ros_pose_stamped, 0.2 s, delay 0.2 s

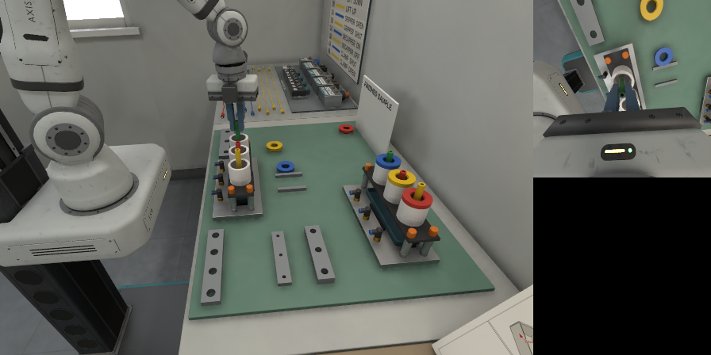R 378 126 980, 0 0 -100, 98 -19 0, 11. Base. Camera 416 -538 1302, 4 80 -59, 100 -7 -3
pose: {position: {x: 0.3783, y: 0.1263, z: 0.9796}, orientation: {x: 0.770, y: 0.638, z: -0.001, w: 0.000}}
gripper: {position: 0.0107}
base: {forward: 0.0000, left: 0.0000, turn_left: 0.000}

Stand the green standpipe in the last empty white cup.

pose: {position: {x: 0.3781, y: 0.1257, z: 0.9755}, orientation: {x: 0.770, y: 0.638, z: -0.001, w: 0.000}}
gripper: {position: 0.0080}
base: {forward: 0.0001, left: 0.0000, turn_left: 0.000}
